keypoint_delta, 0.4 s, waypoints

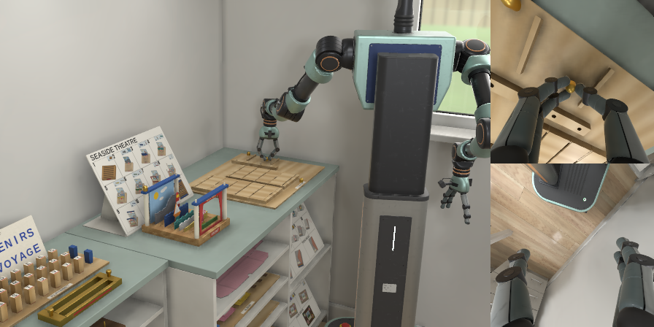R 788 889 2065, 0 100 0, -22 0 97, 126, tips 0 -75 146, 12 74 147, -12 74 147. L 102 849 2592, -6 100 0, 100 6 4, 6, tips 0 12 146, 12 -11 147, -12 -10 147. Base. Camera 882, 0 32 95, 100 0 0

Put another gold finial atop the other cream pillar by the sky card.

R499500499501500501500499501t500500500i500500500m500500500 L486461495495500499506501499t500493497i500505498m500505498 B500500500
